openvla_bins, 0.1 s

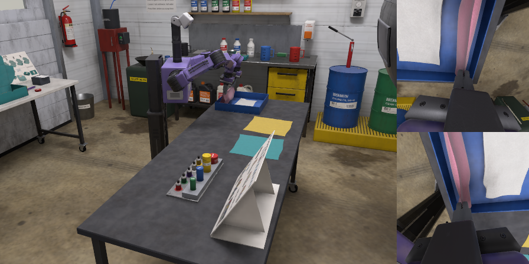R 194 -290 2387, -13 88 45, 92 28 -29, 3. L 269 -366 2556, -13 88 45, -91 -29 29, 3. Base. Camera 817, -2 -92 -40

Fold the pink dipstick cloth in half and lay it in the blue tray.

134 133 127 132 126 133 14 134 134 128 132 126 134 16 128 128 128
